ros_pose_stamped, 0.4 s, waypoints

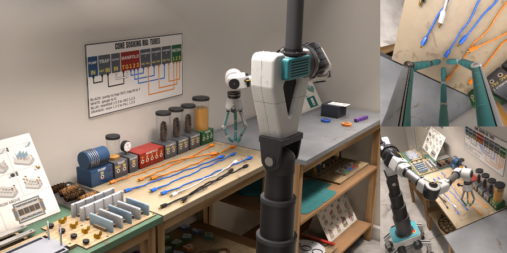R 511 -438 928, 0 -8 -100, 100 6 0, 17, tips 0 -15 200, 13 7 199, -13 7 199. Base. Camera -890 1451 1634, 64 -72 -26, -75 -66 0
pose: {position: {x: 0.5113, y: -0.4378, z: 0.9278}, orientation: {x: 0.684, y: 0.728, z: -0.028, w: 0.029}}
gripper: {position: 0.0170}
thumb: {thumb_x: 0.0000, thumb_y: -0.0152, thumb_z: 0.1995}
index: {index_x: 0.0129, index_y: 0.0073, index_z: 0.1990}
middle: {middle_x: -0.0128, middle_y: 0.0073, middle_z: 0.1990}
base: {forward: 0.0000, left: 0.0000, turn_left: 0.000}

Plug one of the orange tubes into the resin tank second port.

pose: {position: {x: 0.5182, y: -0.4057, z: 0.8698}, orientation: {x: 0.684, y: 0.728, z: -0.028, w: 0.030}}
gripper: {position: 0.0174}
thumb: {thumb_x: 0.0000, thumb_y: -0.0154, thumb_z: 0.1996}
index: {index_x: 0.0131, index_y: 0.0075, index_z: 0.1991}
middle: {middle_x: -0.0131, middle_y: 0.0075, middle_z: 0.1991}
base: {forward: 0.0000, left: -0.0001, turn_left: 0.000}
